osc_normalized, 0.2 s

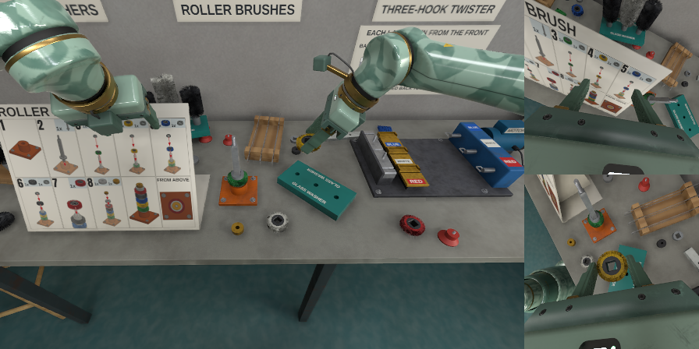R 589 -104 198, 17 47 -86, 96 -29 3, 52. L 542 245 265, 56 13 -82, 24 -97 1, 76. Base. Head 0 46. Camera 170 0 518, 70 0 -72, 0 -100 0

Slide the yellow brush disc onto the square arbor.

[0.023, 0.286, 0.084, -0.013, 0.018, 0.175, 0.13, 0.000, 0.000, 0.000, 0.000, 0.000, 0.000, -0.37, 0.000, 0.000, 0.000, 0.000, 0.000]
